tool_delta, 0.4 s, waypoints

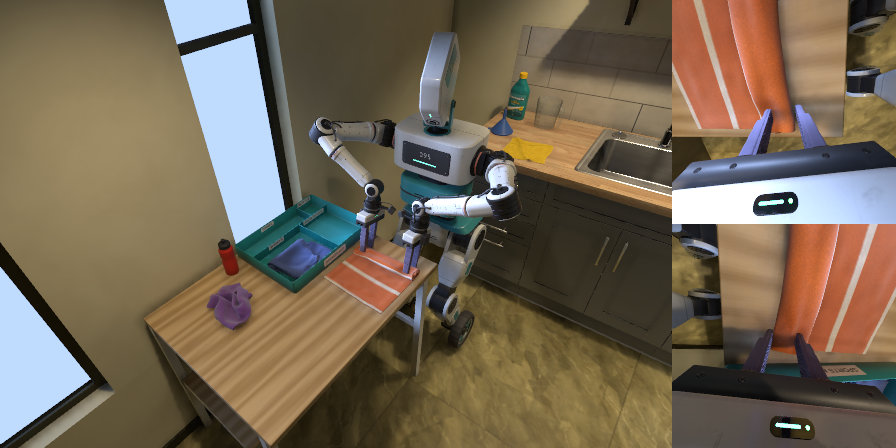R 49 1109 1251, -14 97 -17, -64 -22 -73, 42. L 206 1108 1117, -16 97 -17, 64 23 73, 43. Base. Camera 1132, -4 62 79, 100 7 0

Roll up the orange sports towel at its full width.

R500504502493500501485 L499497503506500500485 B500500500
